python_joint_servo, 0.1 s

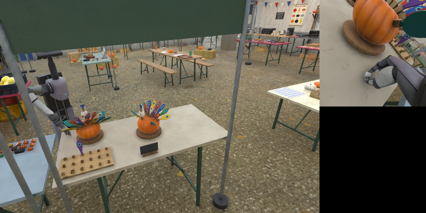R joints 118 41 18 103 15 13 -51, 530 -194 22, 0 21 -98, 100 3 1, 5, tips 13 26 104, 14 49 105, 6 38 53, -8 36 47. Torso joints 770. Base. Camera 2092 -711 936, -60 68 -43, 76 64 -5
arm.servo_j([2.066, 0.714, 0.308, 1.791, 0.270, 0.228, -0.884])
arm.gripper.move(0.005)
arm.move_thumb(0.013, 0.026, 0.104)
arm.move_index(0.014, 0.049, 0.105)
arm.move_middle(0.006, 0.038, 0.053)
arm.move_ring(-0.008, 0.036, 0.047)
torso.move(0.770)
base.move(0.000, 0.000, 0.000)

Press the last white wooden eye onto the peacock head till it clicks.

arm.servo_j([2.132, 0.357, 0.170, 1.851, 0.497, 0.445, -0.923])
arm.gripper.move(0.000)
arm.move_thumb(0.014, 0.036, 0.102)
arm.move_index(0.015, 0.040, 0.102)
